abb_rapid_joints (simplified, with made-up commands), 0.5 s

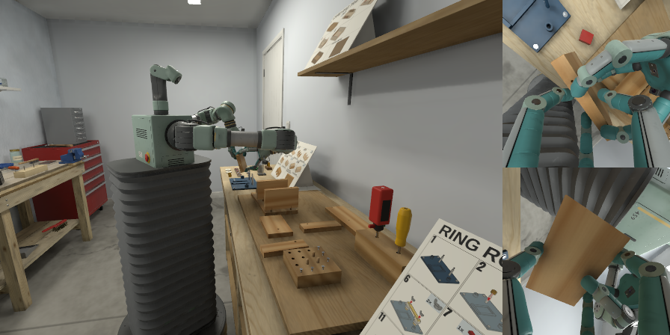R joints 87 41 -99 86 -50 106 46, 390 -104 233, -69 67 -26, -19 18 97, 95, tips 0 -74 145, 40 26 147, -36 25 146. L joints 99 6 -80 114 -125 108 31, 381 -91 239, 17 -19 -97, 70 -67 25, 40, tips 0 28 146, 24 -14 146, -24 -14 146. Torso joints 405. Base. Camera -374 -1095 462, 62 75 -22, 77 -64 -1
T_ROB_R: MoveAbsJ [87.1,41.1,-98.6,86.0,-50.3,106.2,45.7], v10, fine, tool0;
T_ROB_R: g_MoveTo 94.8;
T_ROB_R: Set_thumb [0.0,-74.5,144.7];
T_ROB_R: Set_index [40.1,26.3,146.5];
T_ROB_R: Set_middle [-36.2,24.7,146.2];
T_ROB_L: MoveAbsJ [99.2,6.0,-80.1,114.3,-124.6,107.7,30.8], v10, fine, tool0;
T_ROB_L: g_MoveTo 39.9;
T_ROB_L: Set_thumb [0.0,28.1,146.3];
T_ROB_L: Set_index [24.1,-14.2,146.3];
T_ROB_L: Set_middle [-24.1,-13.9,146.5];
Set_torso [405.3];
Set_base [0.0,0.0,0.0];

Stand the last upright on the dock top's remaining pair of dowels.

T_ROB_R: MoveAbsJ [87.2,41.1,-98.6,86.0,-50.3,106.2,45.9], v10, fine, tool0;
T_ROB_R: g_MoveTo 79.5;
T_ROB_R: Set_thumb [0.0,-42.5,147.7];
T_ROB_R: Set_index [36.9,6.6,143.7];
T_ROB_R: Set_middle [-34.6,7.2,143.6];
T_ROB_L: MoveAbsJ [98.7,5.9,-80.2,114.5,-125.3,107.8,30.9], v10, fine, tool0;
T_ROB_L: g_MoveTo 32.0;
T_ROB_L: Set_thumb [0.0,24.1,146.3];
T_ROB_L: Set_index [20.1,-12.2,146.3];
T_ROB_L: Set_middle [-20.1,-11.9,146.5];
Set_base [-0.1,0.0,0.0];
